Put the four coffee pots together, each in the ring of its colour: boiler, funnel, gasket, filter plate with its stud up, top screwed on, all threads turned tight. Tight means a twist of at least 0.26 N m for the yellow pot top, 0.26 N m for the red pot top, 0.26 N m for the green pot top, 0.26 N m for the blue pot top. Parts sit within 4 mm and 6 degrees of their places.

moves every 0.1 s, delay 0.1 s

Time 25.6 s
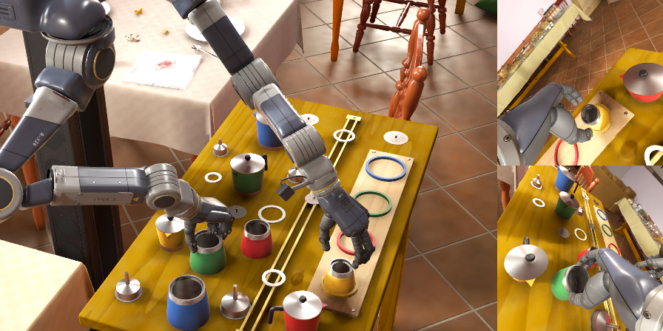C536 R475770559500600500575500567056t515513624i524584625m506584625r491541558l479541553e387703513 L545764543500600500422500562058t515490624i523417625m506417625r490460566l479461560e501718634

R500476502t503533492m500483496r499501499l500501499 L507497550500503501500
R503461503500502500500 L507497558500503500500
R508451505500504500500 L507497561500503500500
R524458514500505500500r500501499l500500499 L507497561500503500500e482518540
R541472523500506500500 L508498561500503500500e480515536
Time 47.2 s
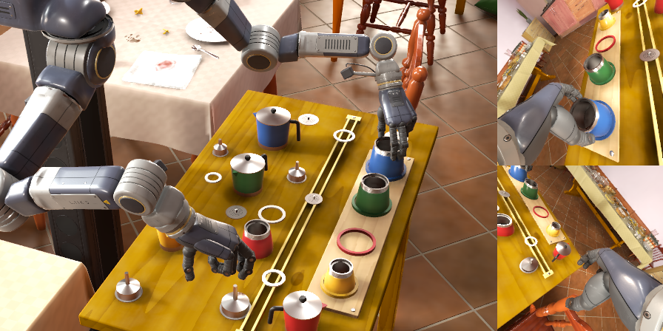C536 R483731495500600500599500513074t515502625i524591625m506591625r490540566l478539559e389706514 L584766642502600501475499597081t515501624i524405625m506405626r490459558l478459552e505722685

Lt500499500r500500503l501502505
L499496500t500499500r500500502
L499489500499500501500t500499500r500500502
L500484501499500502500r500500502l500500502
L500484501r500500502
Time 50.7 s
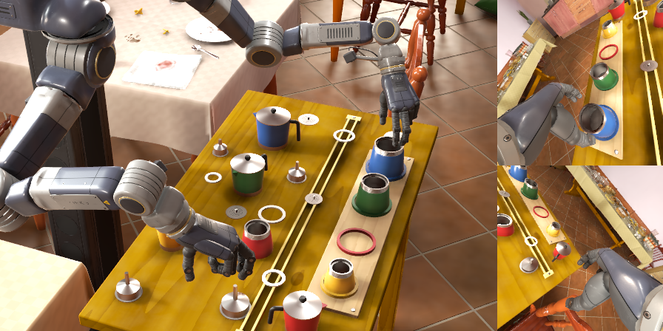C536 R483732495500600500599500513074t515502625i524591625m506591625r490540566l478539559e389706515 L584755643500600501475499597081t515501624i524405625m506405626r490460566l478461560e507719687

B477543500
B473550501
B473552501
B474549500
L500500497500500501500 B477542500
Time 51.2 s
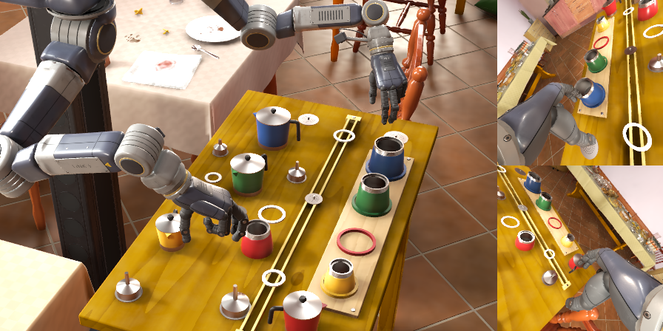C536 R480731523500600500599500513074t515502625i524591625m506591625r490540566l478539559e386706541 L580755670501600500474500597081t515501624i524405625m506405626r490460566l478461560e504719713

B483533500
B490521500
hold
hold
hold
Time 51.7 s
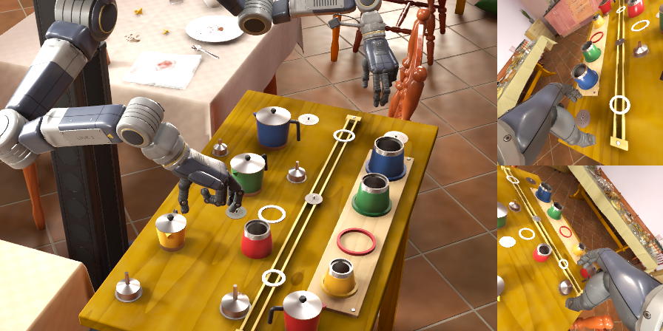C536 R478731540500600499599500513074t515502625i524591625m506591625r490540566l478539559e384706558 L579755688499600499474500597081t515501624i524405625m506405626r490460566l478461560e503719730

hold
hold
hold
hold
hold
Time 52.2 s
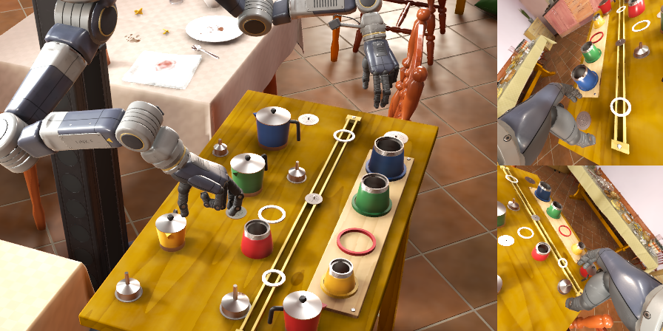C536 R478731538500600500599500513074t515502625i524591625m506591625r490540566l478539559e384706557 L579755686500600500474500597081t515501624i524405625m506405626r490460566l478461560e503719729

hold
hold
R491505501500502500500t500504500i500495500m501495500
R482512501500505500500
R475518501500507500500
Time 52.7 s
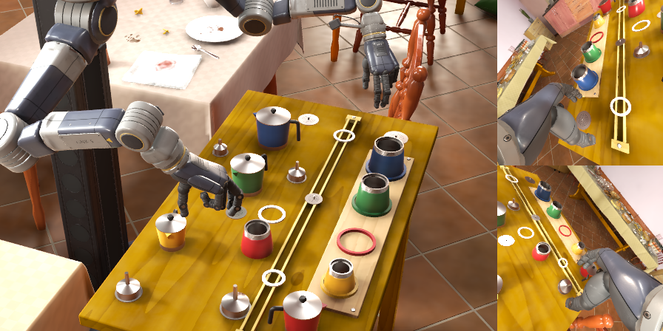C536 R477732538500600500599500512072t515503625i524590625m506590625r490540566l478539559e383706559 L579755686500600500474500597081t515501624i524405625m506405626r490460566l478461560e503719730

R471522500500509500500m500499500
R472522500500508500500m500499500e502540543
R476518500500506500500t500506500i499497500m500497500e528556551
R480516500500505500500t500515499i499492500m499492499r500500497l501501498e537548547
R481516500500505501500t500501500i500501500m499500500r500500501l501500500e533533539
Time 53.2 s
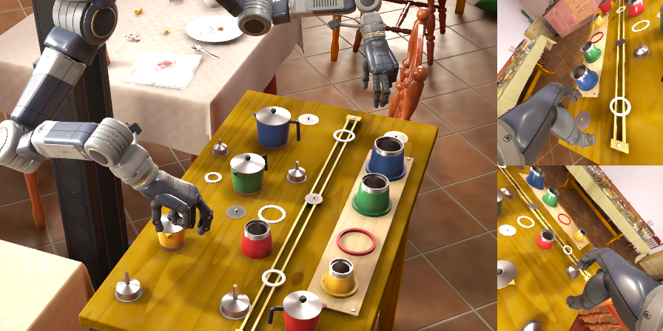C536 R463743538501600500600499498063t515507625i524585625m507586625r490540566l478539559e382724579 L579755686500600500474500597081t515501624i524405625m506405626r490460566l478461560e503719730

R480515500500505501500i500503500m500502500r500500501e529524533
R475518500500506501500l500500501e530521535
R465527499500508500500e537519543
R459534500500511500500m500501500e539515544
R460534501500512501500e533509536
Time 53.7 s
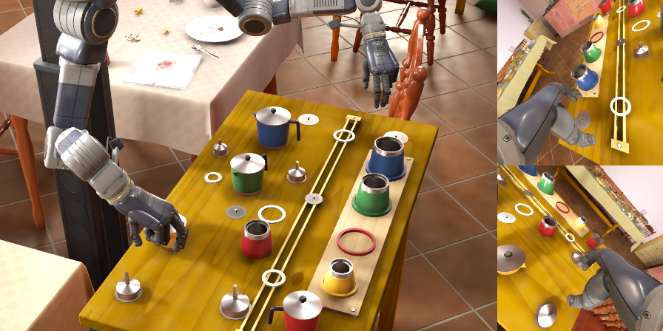C536 R450754538501600500599499486062t515509625i523586625m506585625r490540566l479539559e401738601 L579755686500600500474500597081t515501624i524405625m506405626r490460566l478461560e503719730

R466530501500511501500e524504525
R479523500500508501500e516501516
R490515499500505501500
R496507499500503501500
R498501500
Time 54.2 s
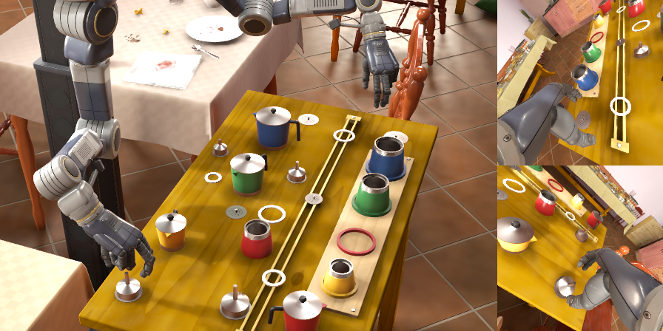C536 R436768538500600500595500470063t515508625i523586625m506586625r490540566l479539559e413741614 L579755686500600500474500597081t515501624i524405625m506405626r490460566l478461560e503719730

hold
hold
hold
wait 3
R499510500
R499519499
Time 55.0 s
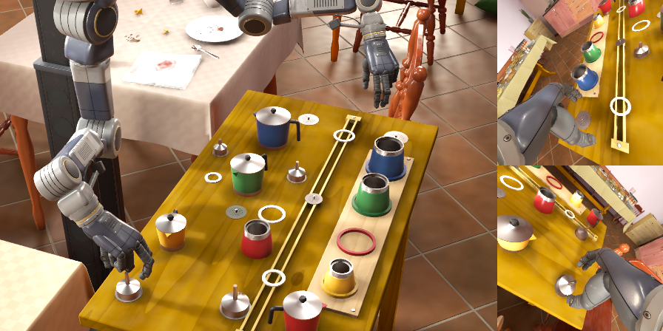C536 R435769538500600500595500468063t515508625i523586625m506586625r490540566l479539559e413741614 L579755686500600500474500597081t515501624i524405625m506405626r490460566l478461560e503719730

R500523499
R499523500499500499500
R499520500
R499515500
R499508501
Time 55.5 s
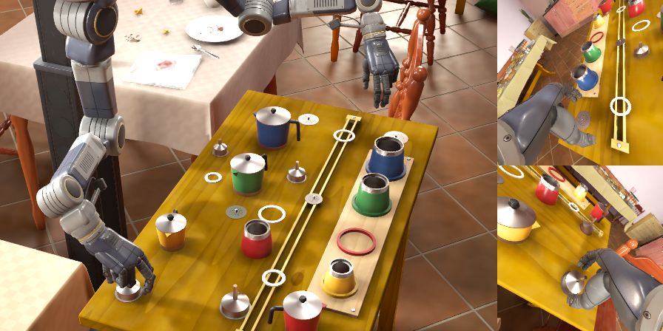C536 R435780537501600500595499468063t515508625i523586625m506586625r490540566l479539559e415741617 L579755686500600500474500597081t515501624i524405625m506405626r490460566l478461560e503719730

hold
hold
Rt500503500i500496500m500496500
Rt500504500i500495500m500495500
Rt500504500m500495500
